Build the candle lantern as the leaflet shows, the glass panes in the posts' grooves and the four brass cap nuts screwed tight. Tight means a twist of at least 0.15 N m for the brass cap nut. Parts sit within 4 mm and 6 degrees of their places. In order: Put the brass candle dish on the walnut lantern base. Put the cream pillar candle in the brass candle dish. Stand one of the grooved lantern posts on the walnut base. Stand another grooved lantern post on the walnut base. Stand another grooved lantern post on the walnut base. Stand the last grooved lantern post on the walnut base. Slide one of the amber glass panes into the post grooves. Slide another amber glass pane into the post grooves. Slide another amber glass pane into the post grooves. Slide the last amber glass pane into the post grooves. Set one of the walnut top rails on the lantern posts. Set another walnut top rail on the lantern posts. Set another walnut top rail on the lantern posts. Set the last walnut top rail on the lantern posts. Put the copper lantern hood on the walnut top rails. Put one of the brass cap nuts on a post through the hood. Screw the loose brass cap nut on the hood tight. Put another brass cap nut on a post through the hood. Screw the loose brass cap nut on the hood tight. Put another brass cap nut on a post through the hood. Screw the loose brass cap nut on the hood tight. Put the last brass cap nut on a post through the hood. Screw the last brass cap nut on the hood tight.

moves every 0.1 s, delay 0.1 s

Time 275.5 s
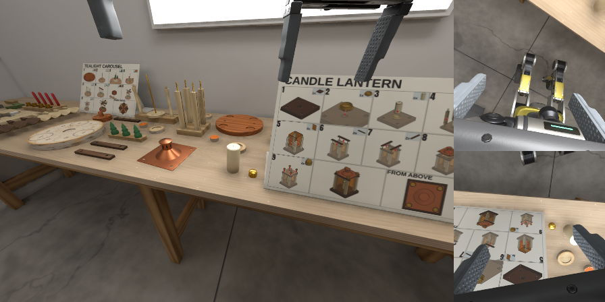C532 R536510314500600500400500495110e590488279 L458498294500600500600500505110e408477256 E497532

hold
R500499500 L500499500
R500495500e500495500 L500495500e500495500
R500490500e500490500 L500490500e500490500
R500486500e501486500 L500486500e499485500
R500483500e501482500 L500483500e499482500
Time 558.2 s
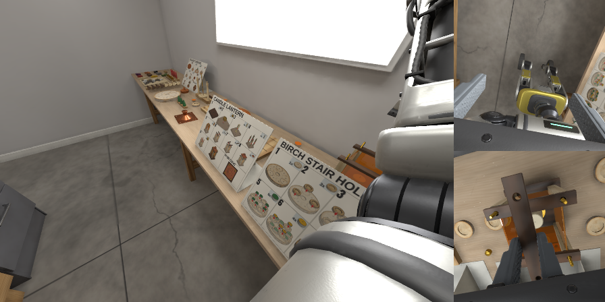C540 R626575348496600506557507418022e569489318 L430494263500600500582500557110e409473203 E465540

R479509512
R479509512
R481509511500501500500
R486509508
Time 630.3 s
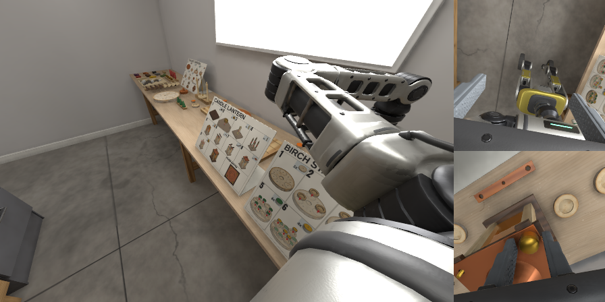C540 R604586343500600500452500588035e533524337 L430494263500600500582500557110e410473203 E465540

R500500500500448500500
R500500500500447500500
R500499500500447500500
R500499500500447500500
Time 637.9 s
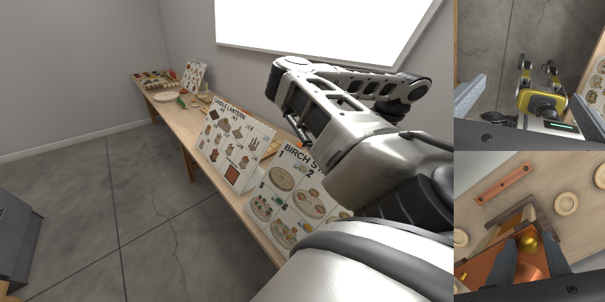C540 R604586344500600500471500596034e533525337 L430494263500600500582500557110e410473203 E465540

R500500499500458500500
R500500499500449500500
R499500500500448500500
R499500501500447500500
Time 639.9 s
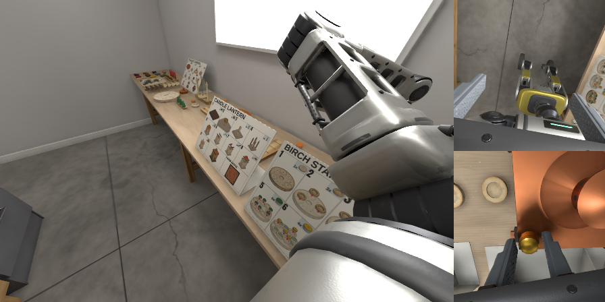C540 R604586343500600500584500446034e537508333 L430494263500600500582500557110e410473203 E465540

R500500500500447500500
R500500500500447500500
R500500500500447500500
R500500500500447500500
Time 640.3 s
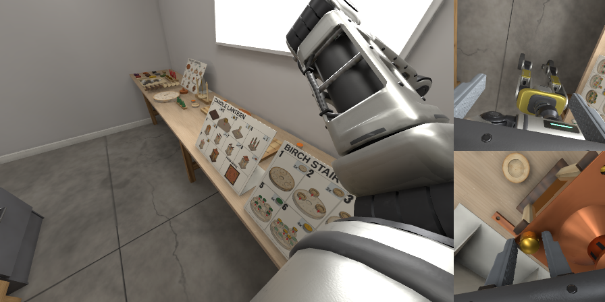C540 R604586343500600500598500522034e539502331 L430494263500600500582500557110e410473203 E465540

R500500500500447500500
R500500500500448500500
R500500500500448500500
R500500500500447500500
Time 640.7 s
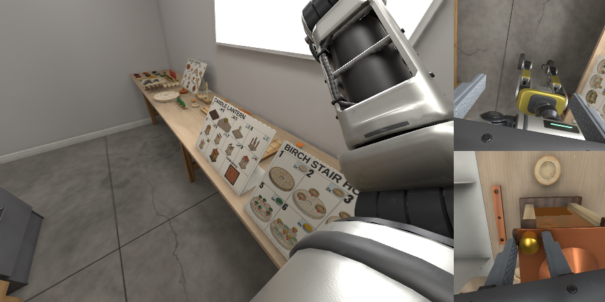C540 R604586343500600500554500584034e543496328 L430494263500600500582500557110e410473203 E465540

R500500500500451500500
R500500500500469500500
hold
hold
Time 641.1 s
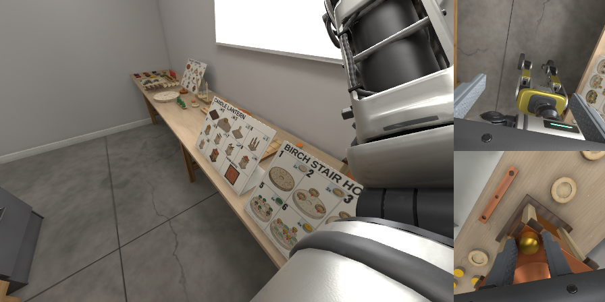C540 R604586344500600500509500600034e546492325 L430494263500600500582500557110e410473203 E465540

hold
R500500500500500500466
hold
hold
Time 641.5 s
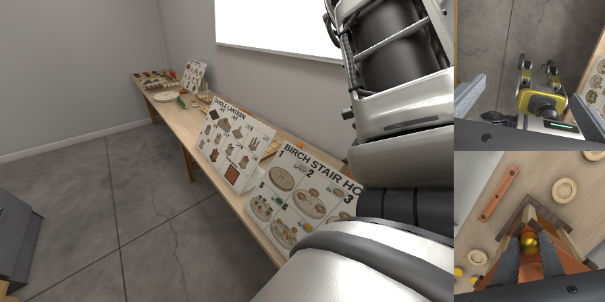C540 R604586343500600500509500600025e546492325 L430494263500600500582500557110e410473203 E465540

hold
R500500500500512500500
R500500500500533500500
R500500500500548500500
R500500500500552500500
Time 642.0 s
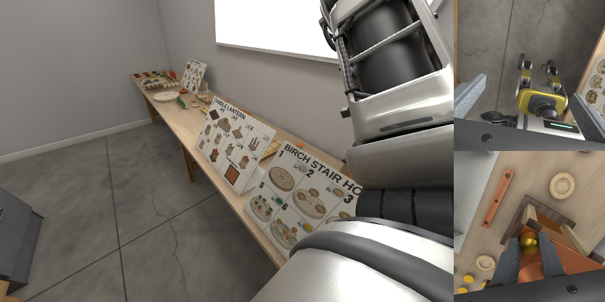C540 R604586343500600500540500592025e544495327 L430494263500600500582500557110e410473203 E465540

R500500500500552500500
R500500500500553500500
R500500500500553500500
R500500499500553500500
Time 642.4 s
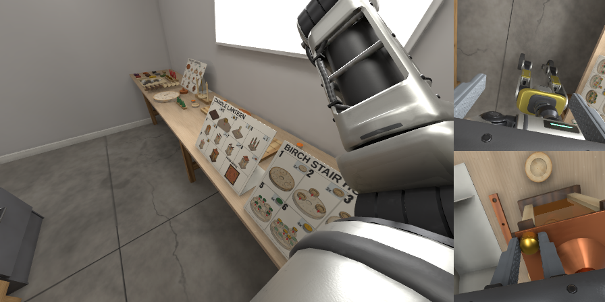C540 R604586343500600500593500536025e540501331 L430494263500600500582500557110e410473203 E465540

R500500499500553500500
R500500500499553500500
R500500500499552500500
R500500500500552500500
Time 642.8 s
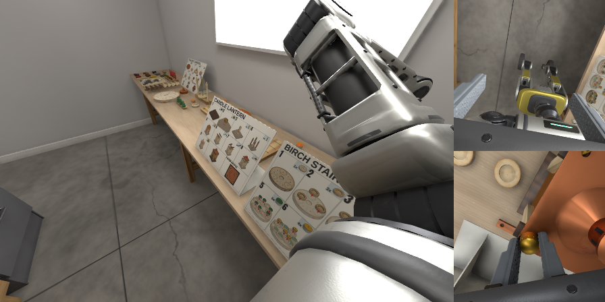C540 R604586343500600500591500460025e537508333 L430494263500600500582500557110e410473203 E465540

R500500500500553500500
R500500500500553500500
R500500500500553500500
R500500500500553500500
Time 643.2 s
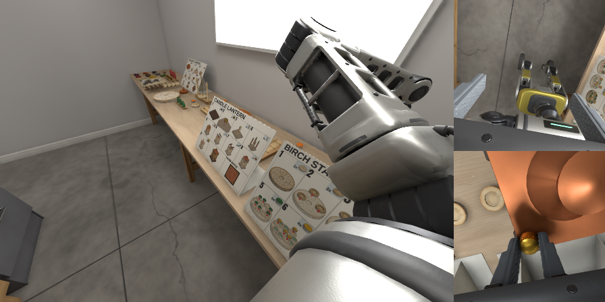C540 R604586343500600500536500407025e535513335 L430494263500600500582500557110e410473203 E465540

R500500500500553500500
R500500500500553500500
R500500500500553500500
R499500500500553500500
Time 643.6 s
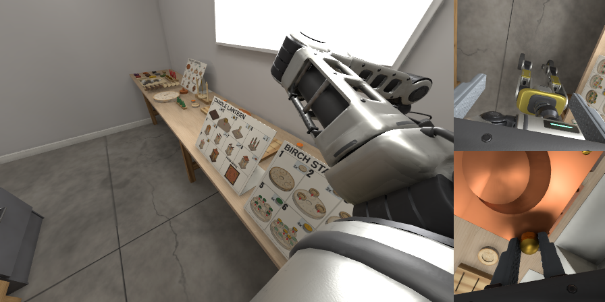C540 R604586343500600500459500409025e534517336 L430494263500600500582500557110e410473203 E465540

R500500500500553500500
R500500500500553500500
R500500500500553500500
R500500500500552500500
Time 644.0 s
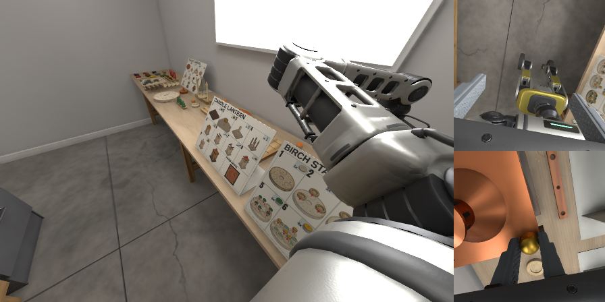C540 R604586343500600500406500465025e533520336 L430494263500600500582500557110e410473203 E465540

R500500500500552500500
R500500500500553500500
R500500500500553500500
R500500500500553500500
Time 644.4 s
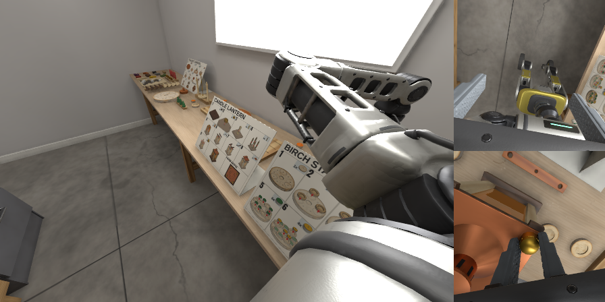C540 R604586343500600500409500541025e533523337 L430494263500600500582500557110e410473203 E465540

R500500500500553500500
R500500500500553500500
R500500500500541500500
R500500500500520500500
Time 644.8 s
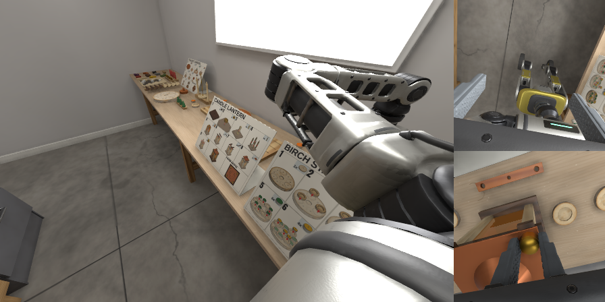C540 R604586343500600500463500593025e533525337 L430494263500600500582500557110e410473203 E465540

hold
hold
R500500500500500500515
R500500500500500500509
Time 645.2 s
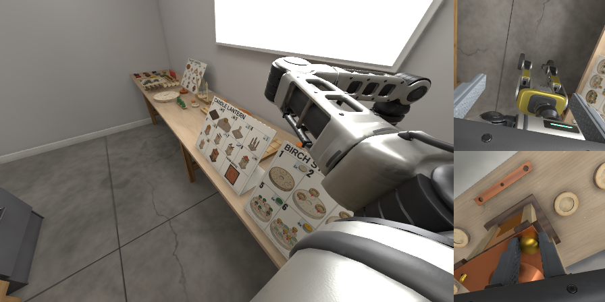C540 R604586343500600500473500596025e533526337 L430494263500600500582500557110e410473203 E465540

hold
hold
R500500500500496500500
R500500500500477500500
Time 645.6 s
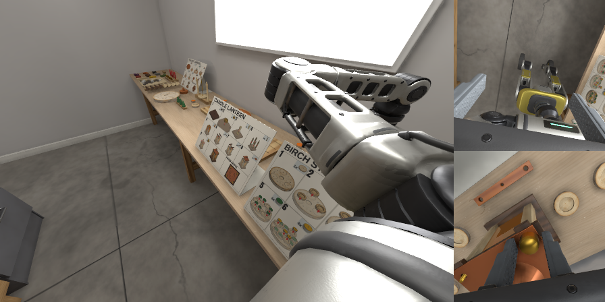C540 R604586343500600500472500596034e533526337 L430494263500600500582500557110e410473203 E465540

R500500500500456501500
R500500500500446501500
R500500500500444500500
R500500500500444500500
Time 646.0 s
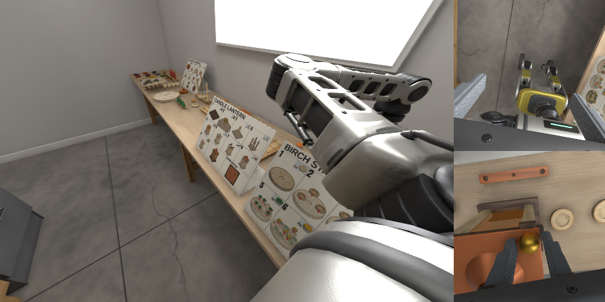C540 R604586344500600500420500560034e533523337 L430494263500600500582500557110e410473203 E465540

R500500500500444500500
R500500500500444500500
R500500499500444500500
R500500500500444500500
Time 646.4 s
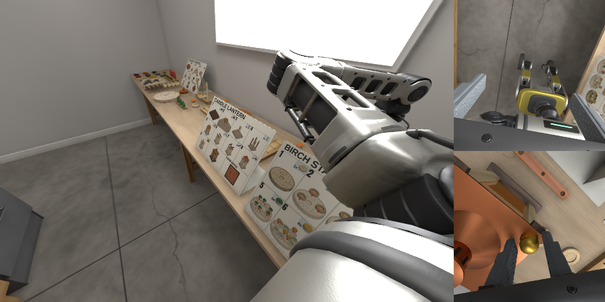C540 R604586343500600500402500481034e533521337 L430494263500600500582500557110e410473203 E465540

R500500500500444500500
R500500500500444500500
R500500500500444500500
R500500500500444500500
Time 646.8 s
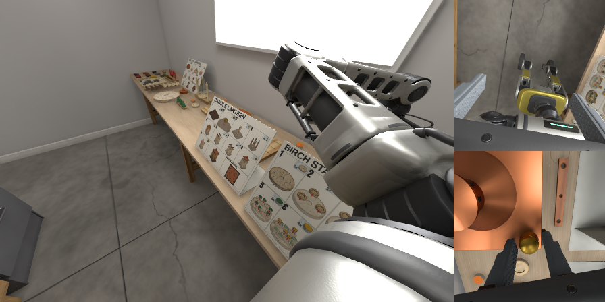C540 R604586343500600500448500415034e534517336 L430494263500600500582500557110e410473203 E465540

R500500500500444500500
R500500500501444500500
R500500500500444500500
R500500500500444500500
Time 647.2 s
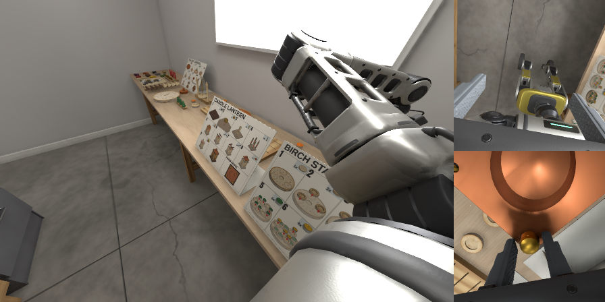C540 R604586343500600500529500404034e535513335 L430494263500600500582500557110e410473203 E465540

R500500500500443500500e504485496
R500500500500444500500
R500500500500444500500
R500500500500444500500
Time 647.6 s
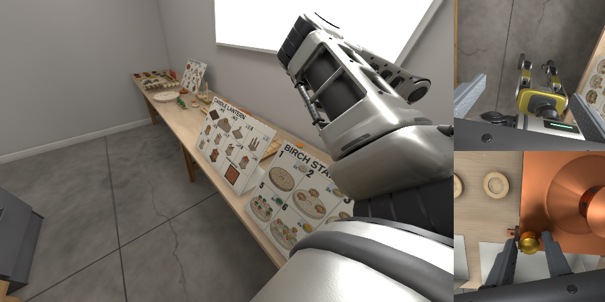C540 R604586343500600500590500457034e537508333 L430494263500600500582500557110e410473203 E465540

R500500500500444500500
R500500500500444500500
R500500500500444500500
R500500500500444500500
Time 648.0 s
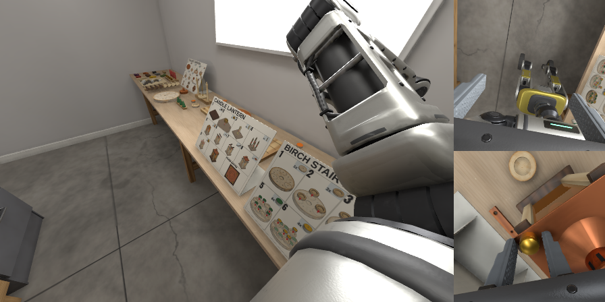C540 R604586343500600500592500539034e540501331 L430494263500600500582500557110e410473203 E465540

R500500500500444500500
R500500500500444500500
R500500500500448501500
R500500500500467500500
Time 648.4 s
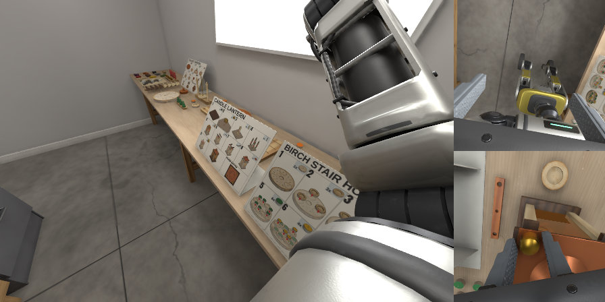C540 R604586343500600500533500594034e545495327 L430494263500600500582500557110e410473203 E465540

R500500500500488500500
hold
hold
R500500500500500500466
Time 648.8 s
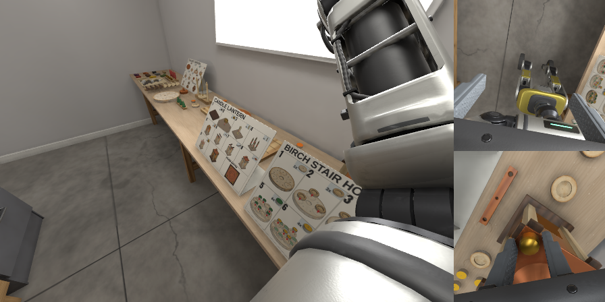C540 R604586343500600500514500599034e545494326 L430494263500600500582500557110e410473203 E465540

hold
hold
hold
R500500500500504500500
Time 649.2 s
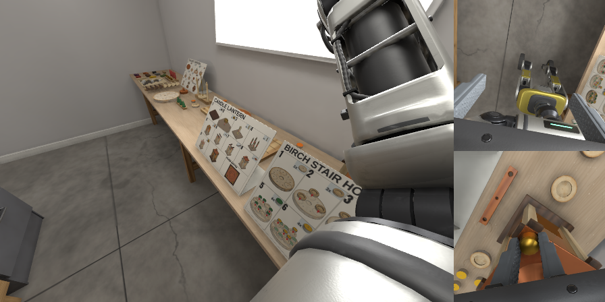C540 R604586343500600500514500599025e545494327 L430494263500600500582500557110e410473203 E465540

R500500500500522500500
R500500500500542500500
R500500500500552500500
R500500500500553500500
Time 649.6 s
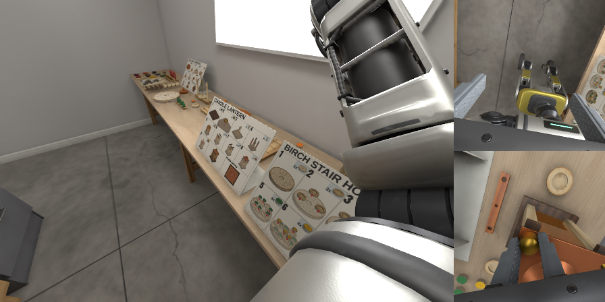C540 R604586343500600500553500585025e542498329 L430494263500600500582500557110e410473203 E465540

R500500500500553500500
R500500500500553500500
R500500500500553500500
R500500500500553500500
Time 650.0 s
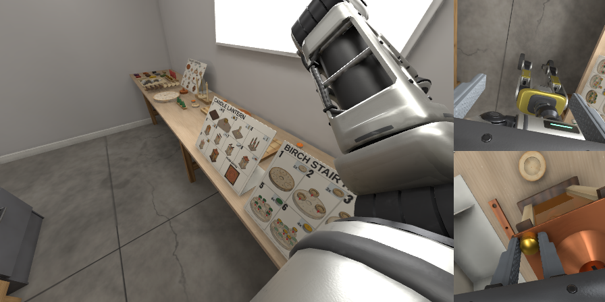C540 R604586343500600500598500521025e539504332 L430494263500600500582500557110e410473203 E465540

R500500500500553500500
R500500500499553500500
R500500500499553500500
R500500500500553500500
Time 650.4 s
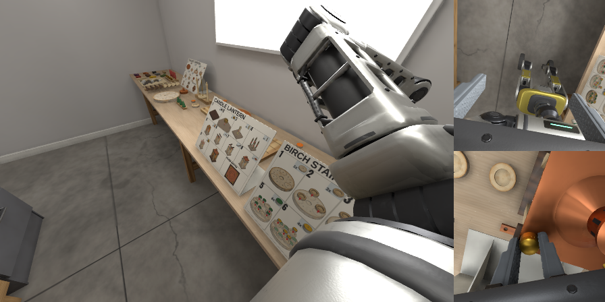C540 R604587343500600500584500446025e536510334 L430494263500600500582500557110e410473203 E465540

R500500500500553499500
R500500500500553500500
R500500500500554500500
R500500500500554500500
